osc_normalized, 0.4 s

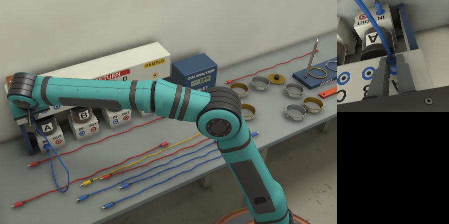R 552 723 209, 49 7 -87, -13 99 0, 12. Camera -466 633 1056, 69 -28 -67, -37 -93 1

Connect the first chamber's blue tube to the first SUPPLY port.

[0.069, 0.002, -0.008, -0.001, -0.012, 0.008, 1.00]
